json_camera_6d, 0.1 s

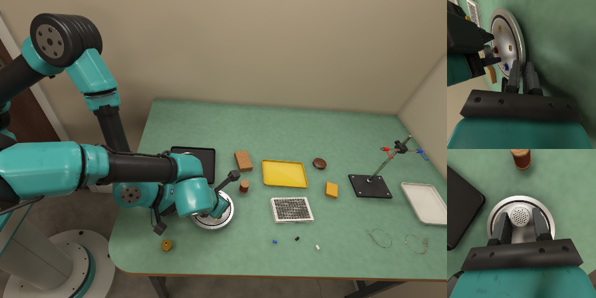R -13 164 750, 31 24 92, 74 54 -39, 39. L -112 181 750, 75 41 52, -66 53 53, 10. Camera 708, 9 -67 -74
{"right": {"position": [-0.013, 0.164, 0.750], "rotation": [0.592, -0.806, 0.011, 0.744, 0.541, -0.392], "gripper": 0.039}, "left": {"position": [-0.112, 0.181, 0.750], "rotation": [0.062, 0.743, -0.666, -0.659, 0.532, 0.532], "gripper": 0.010}}

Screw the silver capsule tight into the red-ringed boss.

{"right": {"position": [-0.013, 0.164, 0.750], "rotation": [0.598, -0.800, 0.041, 0.745, 0.537, -0.397], "gripper": 0.039}, "left": {"position": [-0.112, 0.183, 0.751], "rotation": [0.062, 0.742, -0.668, -0.662, 0.531, 0.529], "gripper": 0.008}}
